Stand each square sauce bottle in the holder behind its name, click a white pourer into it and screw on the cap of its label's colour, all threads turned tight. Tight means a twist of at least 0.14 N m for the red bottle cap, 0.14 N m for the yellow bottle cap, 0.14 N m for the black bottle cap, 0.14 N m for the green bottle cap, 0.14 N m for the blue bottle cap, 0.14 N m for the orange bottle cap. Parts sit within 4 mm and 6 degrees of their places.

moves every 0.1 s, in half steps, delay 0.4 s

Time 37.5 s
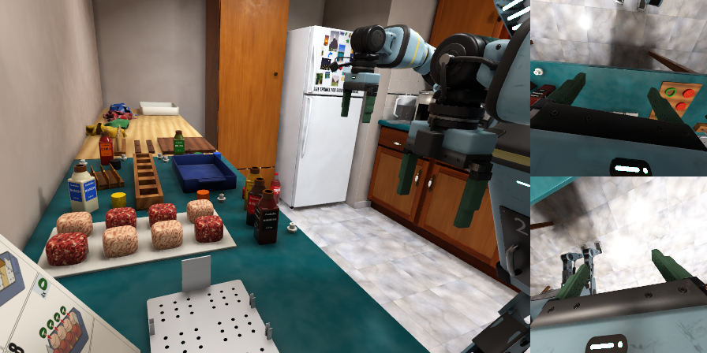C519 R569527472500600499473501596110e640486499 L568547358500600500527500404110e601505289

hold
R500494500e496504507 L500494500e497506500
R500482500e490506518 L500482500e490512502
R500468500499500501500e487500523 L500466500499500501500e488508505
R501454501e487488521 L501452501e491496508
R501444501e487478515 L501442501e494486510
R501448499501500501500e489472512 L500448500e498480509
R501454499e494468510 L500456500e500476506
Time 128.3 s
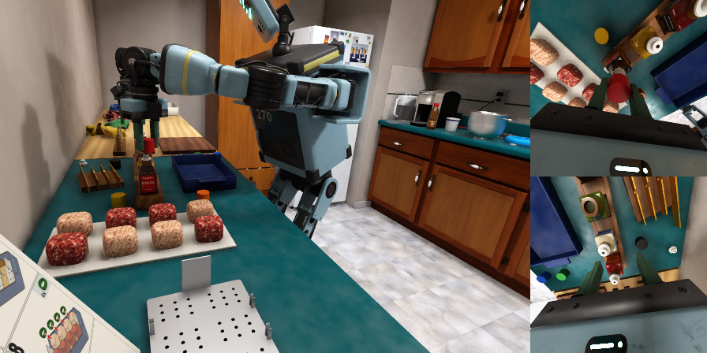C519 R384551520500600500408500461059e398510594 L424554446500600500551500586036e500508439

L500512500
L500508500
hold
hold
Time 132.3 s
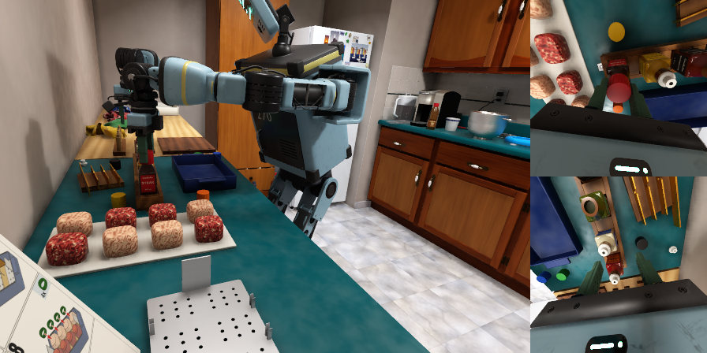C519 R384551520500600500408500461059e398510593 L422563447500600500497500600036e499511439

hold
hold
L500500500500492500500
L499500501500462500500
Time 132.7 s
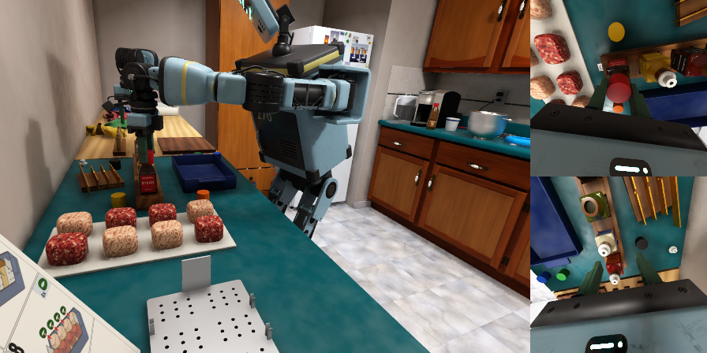C519 R384551520500600500408500461059e398510593 L422563447500600500498500600036e499511439

L499500501500428500500
L499500501500406500500e501496499
L500500500500394500500
L500500500500390500500
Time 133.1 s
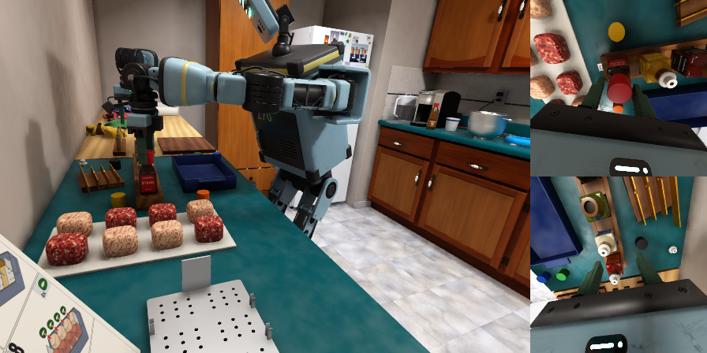C519 R384551520500600500408500461059e398510593 L422563447500600500497500600048e499511439

L499500501501388499500
L499500501501388499500e497498503
L499500501501388499500
L499500499500388500500
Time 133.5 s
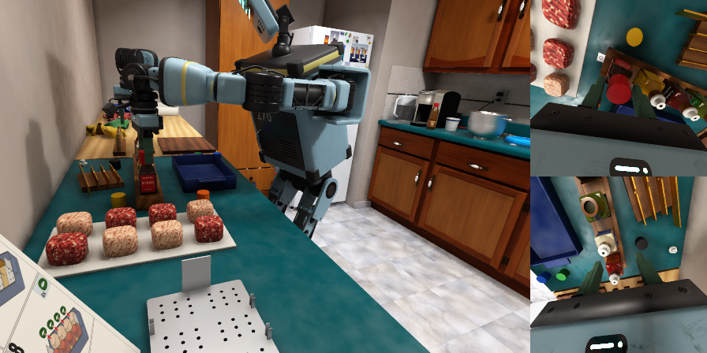C519 R384551520500600500408500461059e398511593 L422563447500600500437500578048e499511439

L499502499500386500500e499498501
L500500500501388499500
L500498500501388499500
L499502499501388499500
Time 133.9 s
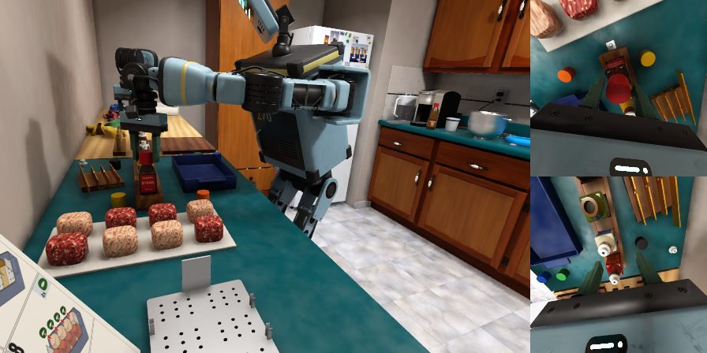C519 R384551520500600500408500461059e398511593 L422563448500600500400500506048e499511440

L499500499500388500500e496498502
L500500500499388499500
L501498499501388499500
L501500499501388499500
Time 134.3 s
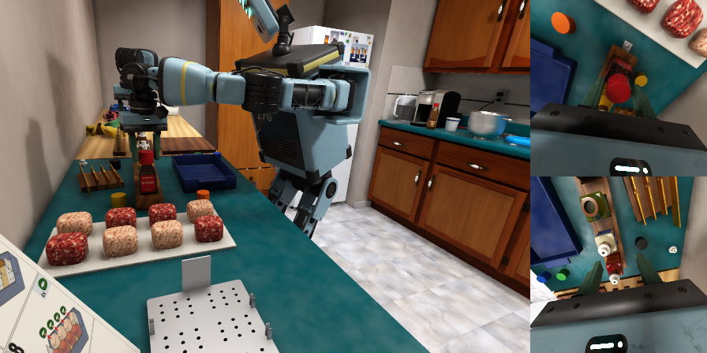C519 R384551520500600500408500461059e398511593 L421563448500600500428500430048e498511440

L500500497500388500500e500498500
L499502499500388500500
L501500499500390500500
L503502500501400499500e501500499
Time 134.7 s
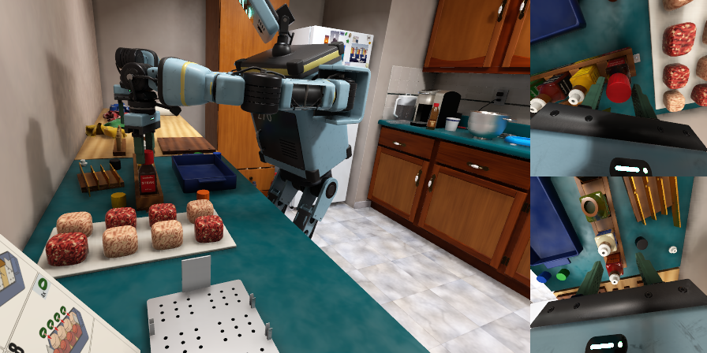C519 R384551520500600500408500461059e398510593 L421563448500600500503500400048e498512440

L501500499501418499484
L500498500500452500500
L500500500500484500500
L500500500
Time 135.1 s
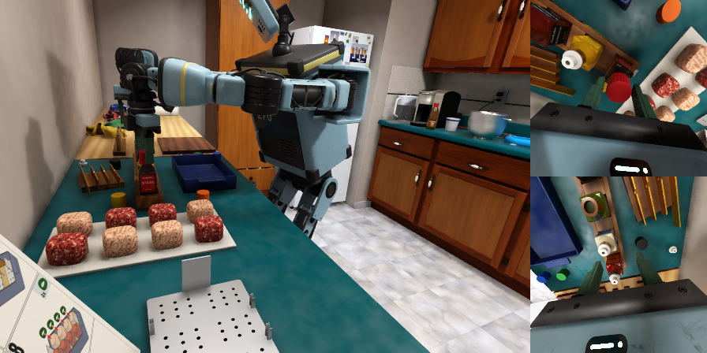C519 R384551520500600500408500461059e398510594 L421563447500600500575500434048e498512440

hold
L500500500500500500494
hold
hold
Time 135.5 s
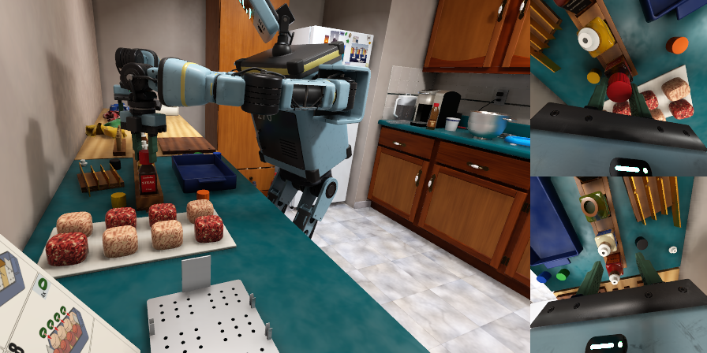C519 R384551520500600500408500461059e398510593 L422563447500600500595500468036e498512440

L500500500500532500500
L499500501500564500500
L499500501499586501500
L499500501500598503500e500494497
L499500501501606501500
L497500500499608501500
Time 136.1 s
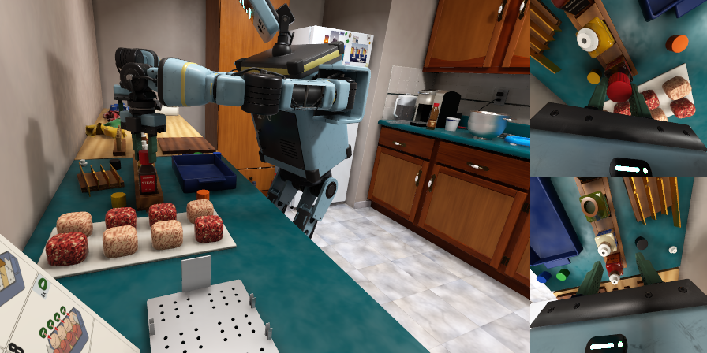C519 R384551520500600500408500461059e398510593 L422563447501600500592499460036e498512440

L499500501499608501500
L499500501500606503500e503496497
L500500500500606503500
L500500500500606503500
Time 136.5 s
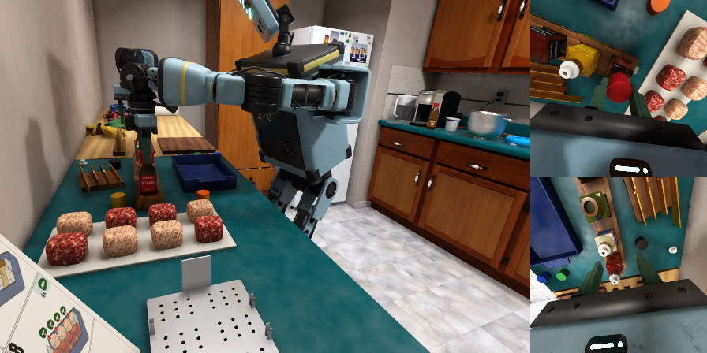C519 R384551520500600500408500461059e398510593 L421563447501600500545500411036e498511440

L500502500499608501500
L500502500499608501500e503496497
L500502500499606501500
L499502499499606501500
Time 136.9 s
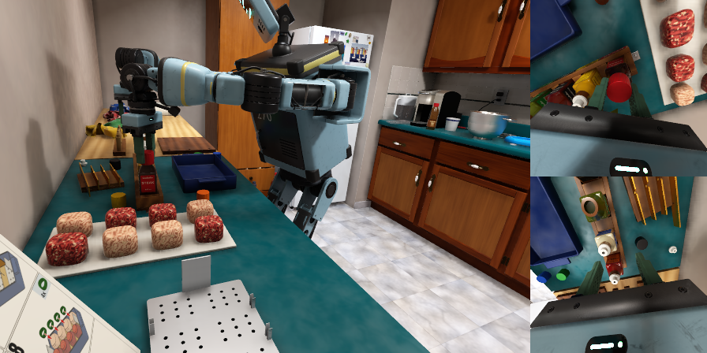C519 R384551520500600500408500461059e398510594 L421563448500600500468500405036e498511440

L499502499500606503500
L499502499500608503500e504496496
L500502497499608501500
L499502499499604501500
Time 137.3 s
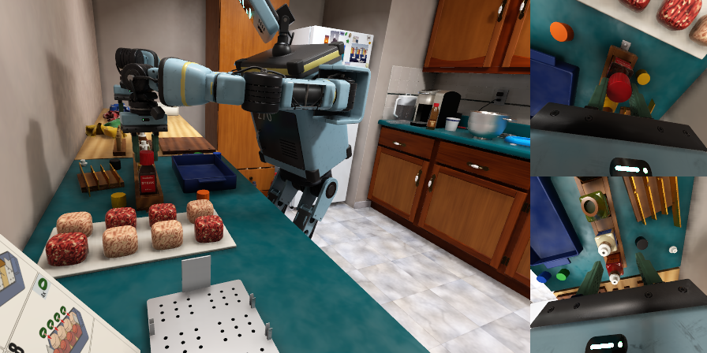C519 R384551520500600500408500461059e398510593 L422564448500600500410500456036e498511440

L499502499500592503500
L499502499500578503500
L499502499500558503500
L497502500500544503500e503494497
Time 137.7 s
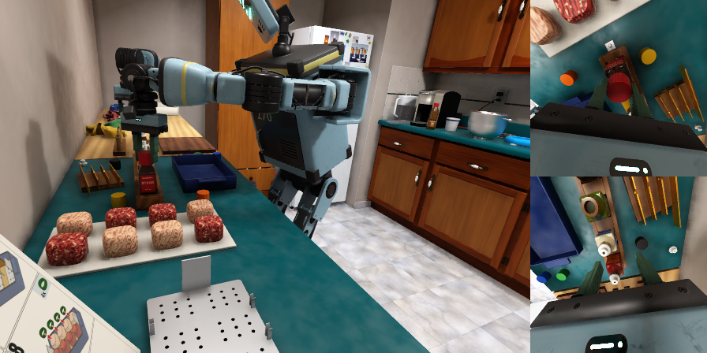C519 R384551520500600500408500461059e398511593 L422564448500600500406500533036e499511440

L497502500500526503500
L500500500500498500500
hold
hold
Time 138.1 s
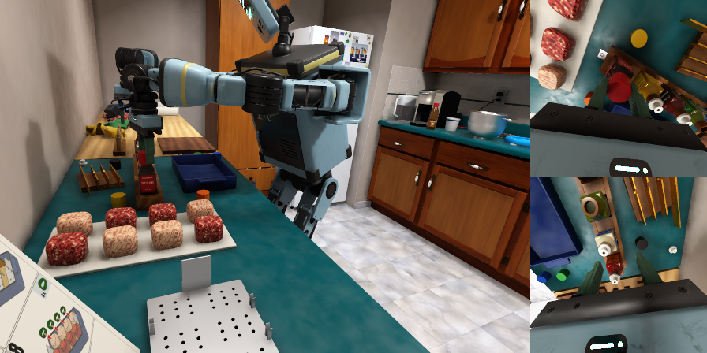C519 R384551520500600500408500461059e398511593 L422564448501600500438500579036e499512440

hold
hold
L500500500500500500512
hold
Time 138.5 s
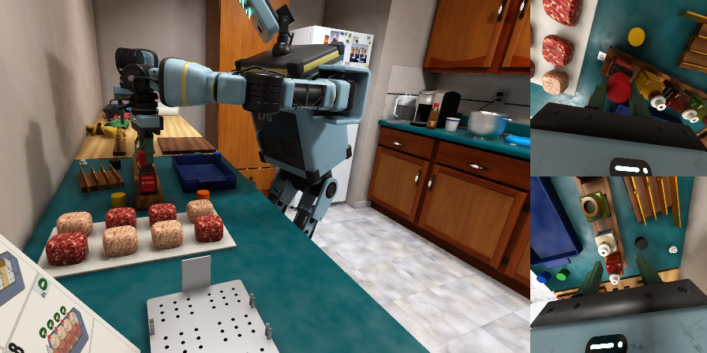C519 R383551520500600500408500461059e398511593 L422564447500600500442500582036e499511439

hold
hold
hold
L500488500
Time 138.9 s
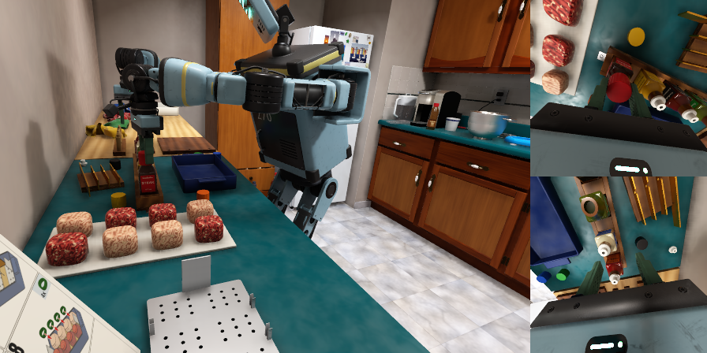C519 R384551520500600500408500461059e398511593 L422564448500600500443500582045e499511439

L500470500
L501440499
L505414497
L520406480500494500500
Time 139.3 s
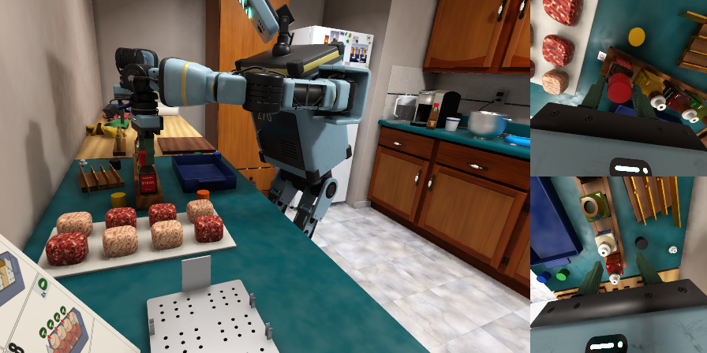C519 R384551520500600500408500461059e398511593 L422564447500600500442500582048e499511439

L537414461500488500510
L558452441500482500500
L570496431501476499500
L575530425501472499500e576516439
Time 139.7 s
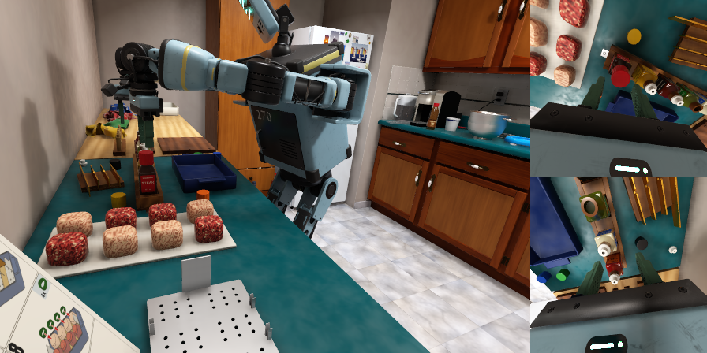C519 R384551520500600500408500461059e398511593 L423549447500600500442500582048e499505439

L572542428500470500500e579518445
L563544438499476499500
L550536450499484499500
L532522467500490500500
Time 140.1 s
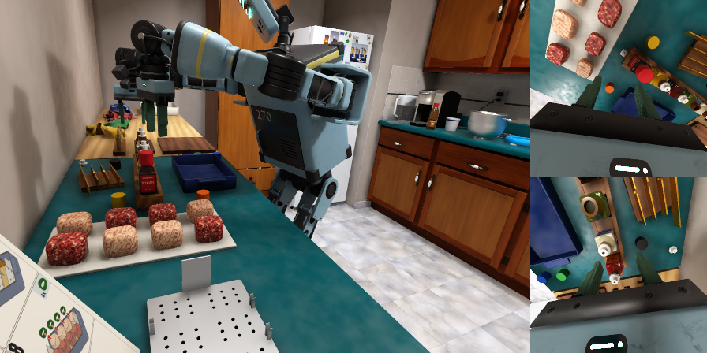C519 R384551520500600500408500461059e398511593 L436542434500600501430500572058e509502430

L517512481
L507504493
hold
hold
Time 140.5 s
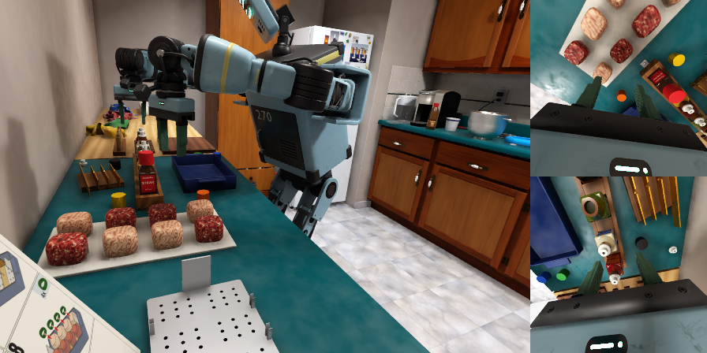C519 R384551520500600500408500461059e398511593 L448550421500600500420500560058e524506421

hold
B504504501
B512511502
B519518503
B521521503
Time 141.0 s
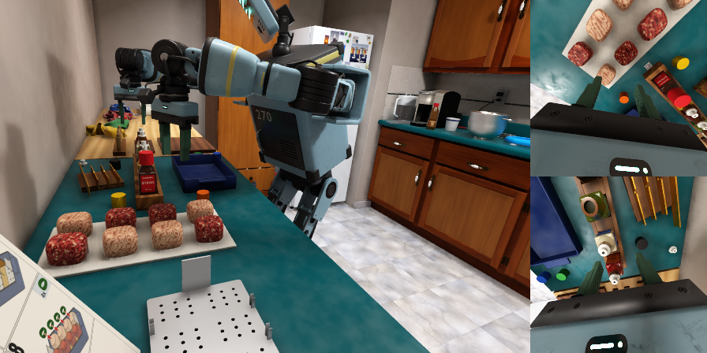C519 R384551520500600500408500461059e398511593 L450551420500600500419500559058e527507420

B517517503
hold
hold
hold
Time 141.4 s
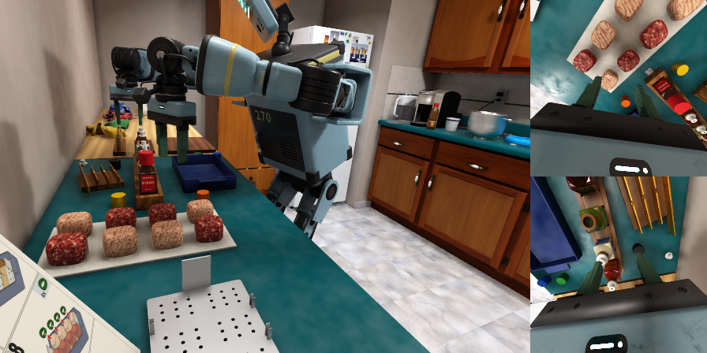C519 R383551515500600500408500460059e397511587 L450551414500600500419500559058e526507414

hold
hold
hold
hold
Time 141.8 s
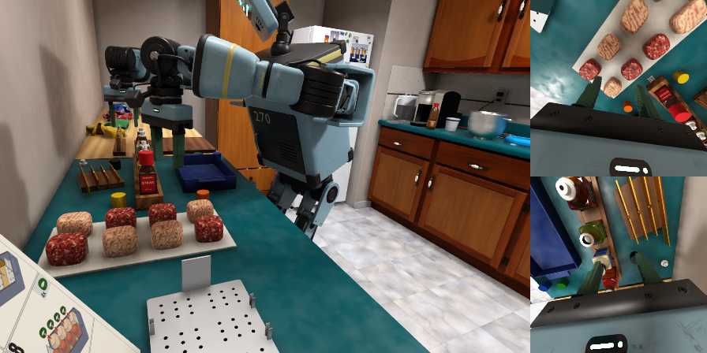C519 R382551506500600500409500460059e396511580 L450552406500600500419500558058e526507407

hold
hold
hold
R490508505500492500500
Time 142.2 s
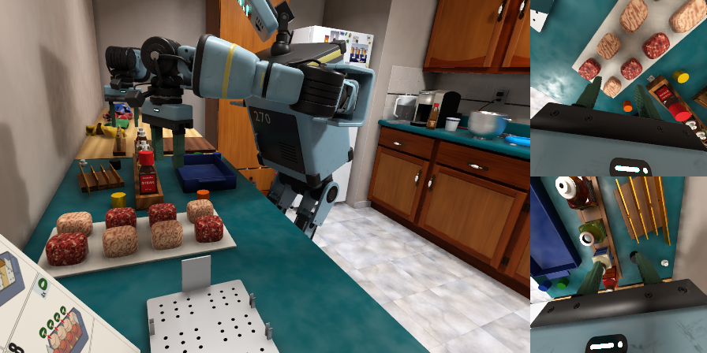C519 R382551507500600500409500460059e396511580 L450551407500600500419500558058e526507408

R480514514500478500500
R472522523501454499500
R466526526503430500500
R462530528503416500500
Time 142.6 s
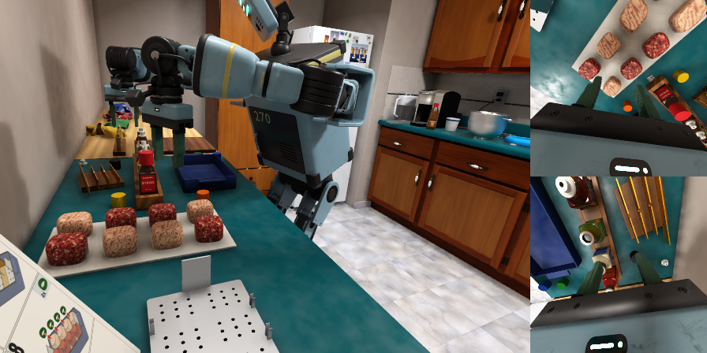C519 R382551507500600500409500459059e396511580 L450551407500600500419500558058e526507408

R462530528501412499500
R463532526501410499500
R465534525503410500500e501504514
R467538522503410500500
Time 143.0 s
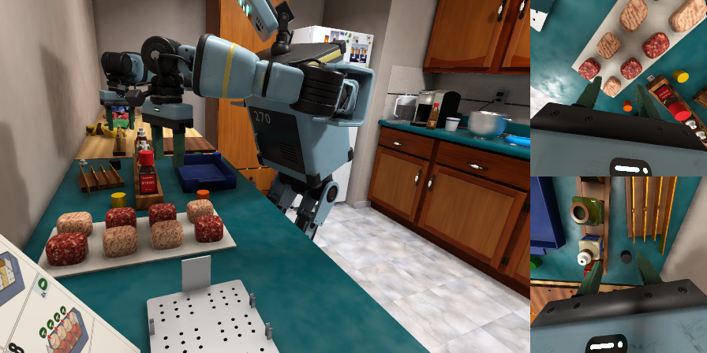C519 R376556512500600500432500427059e396513583 L450551407500600500419500558058e526507408

R471544520500412500500
R477558517500424500500
R482568514500442500500
R491562508500468500500
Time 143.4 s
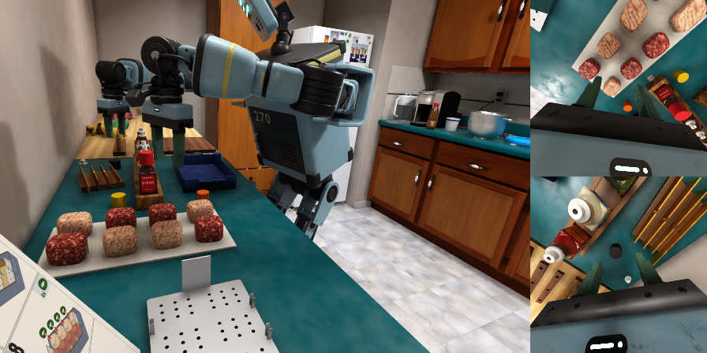C519 R368563517500600500491500400059e397515587 L450551407500600500419500558058e526507408

R496548502
R499530499
R500516500
hold
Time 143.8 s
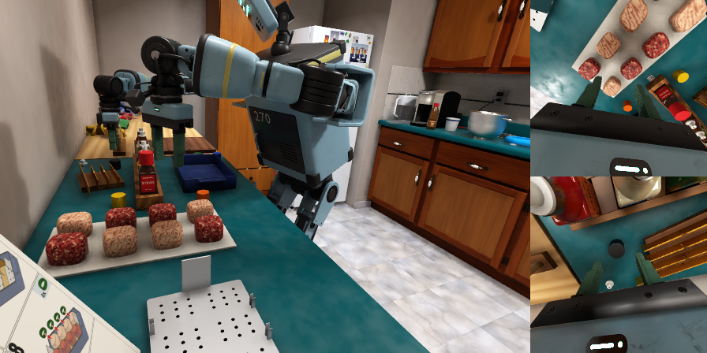C519 R363576521500600500539500408059e397519589 L450551407500600500419500558058e526507408

R500502500
hold
hold
hold
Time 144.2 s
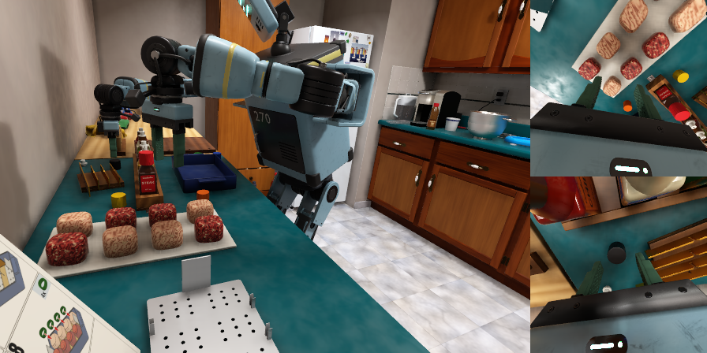C519 R363582521500600500541500409059e397523589 L450551407500600500419500558058e526507408

R499518501500502500500
R496536502
R496548502501502499500
R499548501500502500500e501514493
R499536501e501506499
R499518501500500500473
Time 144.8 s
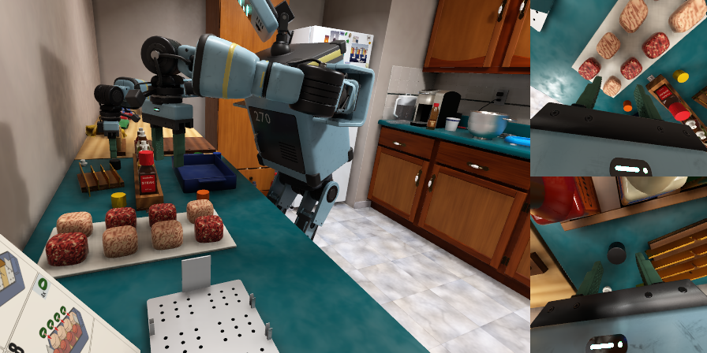C519 R363583521500600499540500408059e397523589 L450551407500600500419500558058e526507408

R500506500500498500500
R501502501500496500500
R500500500500496500500
hold
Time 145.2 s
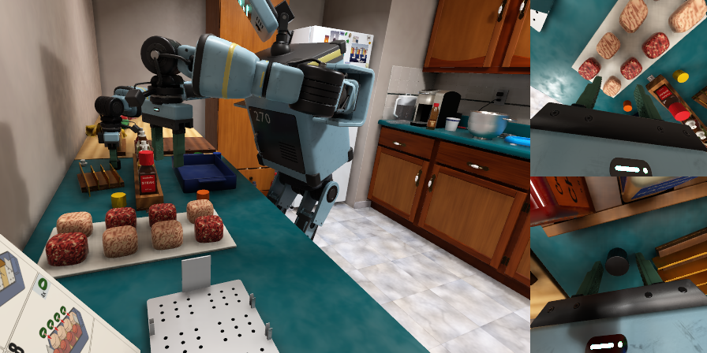C519 R362593521500600500539500408059e398526588 L450551407500600500419500558058e526507408

hold
R500500500500500500495
hold
hold
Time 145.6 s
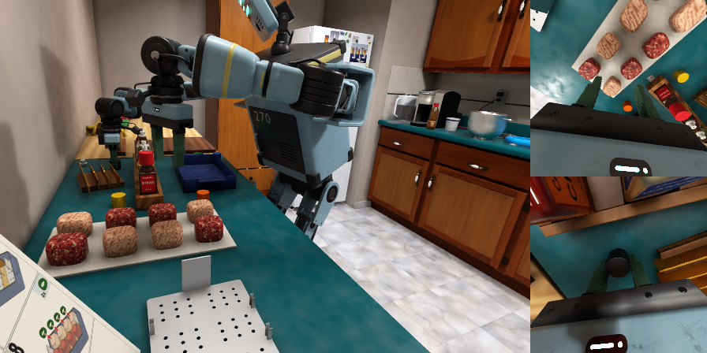C519 R362593521500600500541500409036e398526588 L450551407500600500419500558058e526507408

R500482500
R503460500
R511426494
R522402485500494500500
R539396471501474501500
R559406458503452500500
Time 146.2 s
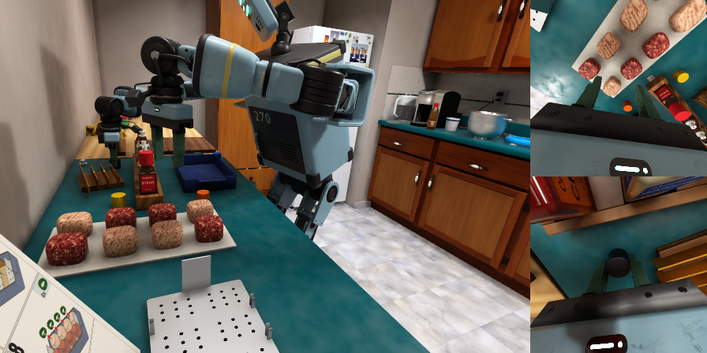C519 R362591521500600500541500409036e398526588 L450551407500600500419500558058e526507408

R572422446501440499500e495464469
R579434442501436499500
R588446437501432499500
R591454434501432499500
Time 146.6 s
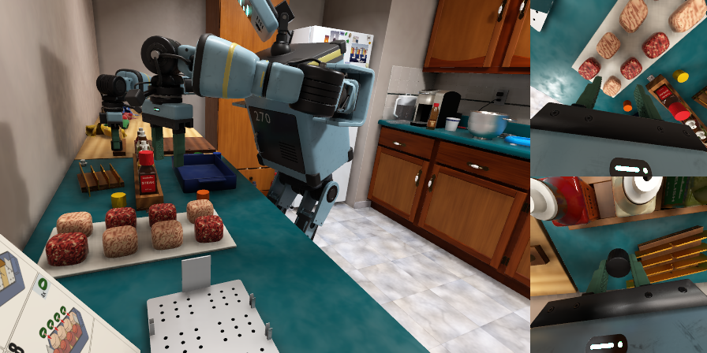C519 R369571517499600500553500415036e397519588 L450551407500600500419500558058e526507408

R591460434500436500500
R588464437500440500500
R575470446500456500500e508480443
R557478457501476499500e509482454
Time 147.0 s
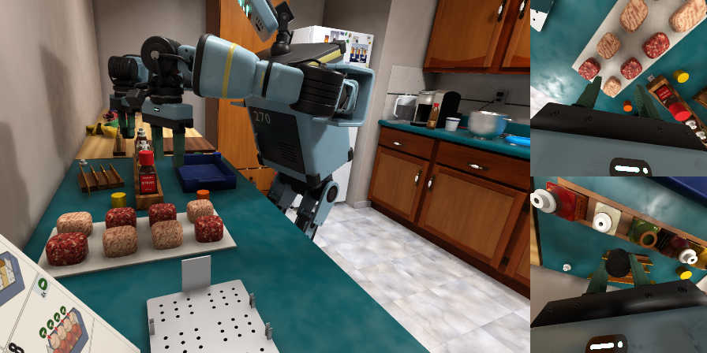C519 R384559506500600500583500445036e396513580 L450551407500600500419500558058e526507408

R534496474501490499500
R515510489
R503516500
R500510500
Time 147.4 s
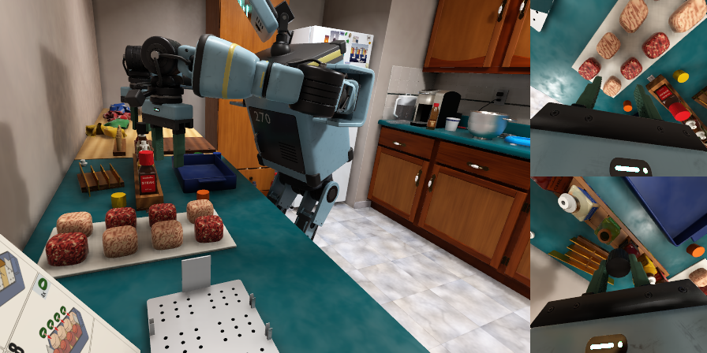C519 R402551492499600500599501484036e398509567 L450551407500600500419500558058e526507408

hold
R500502500
hold
hold
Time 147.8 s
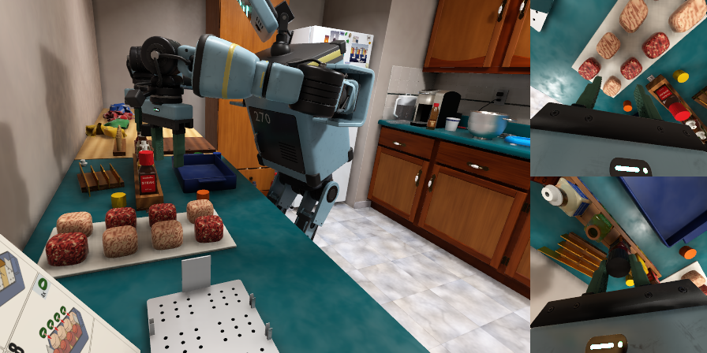C519 R407552489500600500599500489036e399509563 L450551407500600500419500558058e526507408

hold
R498506487
R494510476
R496518475
R496524480
R499526489
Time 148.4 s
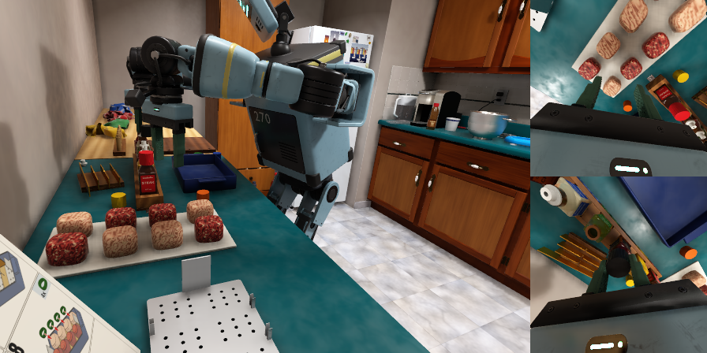C519 R407552489500600500599500488036e399510563 L450551407500600500419500558058e526507408

R500524497
R500522500
R500518500
R500512500500500500504
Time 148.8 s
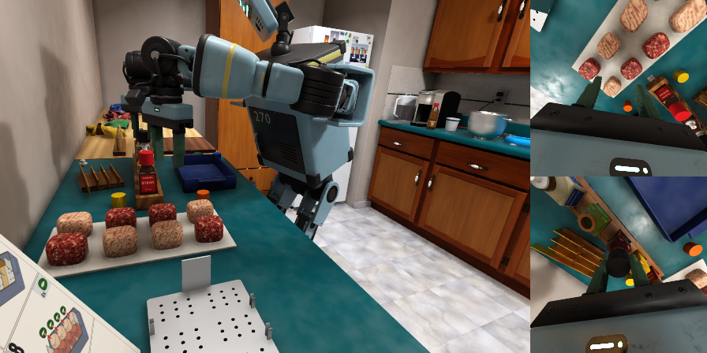C519 R406557484500600501599500488036e400511559 L450551407500600500419500558058e526507408

R500514500
hold
hold
hold
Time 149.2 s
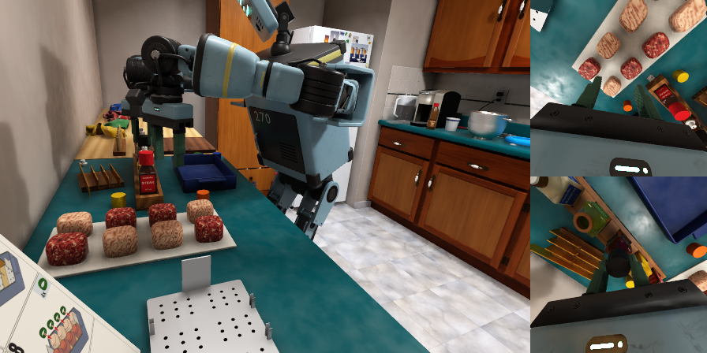C519 R406560484500600500599500488036e400513559 L450551407500600500419500558058e526507408

hold
R500506500
R500498500
R499496499
R497496500
R497500500
R500506500
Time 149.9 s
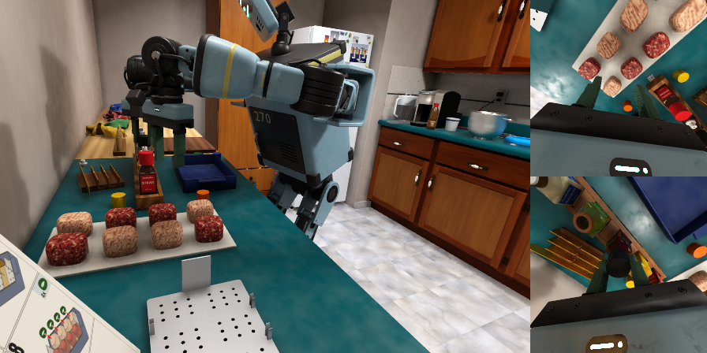C519 R406560484499600500599501488036e400514559 L450551407500600500419500558058e526507408

R500510500
R500510500
R500508500
hold
